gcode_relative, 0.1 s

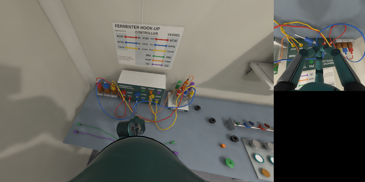R 389 6 150, 69 7 -72, 36 83 43, 0, tips 0 -5 154, 6 4 154, -6 4 154. Base. Camera 105 -1 815, 61 -1 -79, -1 -100 0

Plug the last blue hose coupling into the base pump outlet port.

G91 G1 X2.7 Y2.2 Z0.0 A-2.6 B0.6 C3.1 S31.7
